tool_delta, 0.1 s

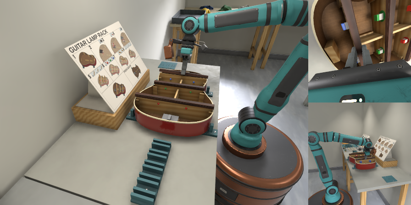R 145 436 850, -13 94 -32, -27 -34 -90, 15. Camera 549, -1 60 80, 100 2 0

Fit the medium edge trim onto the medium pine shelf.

R497500501500500500493
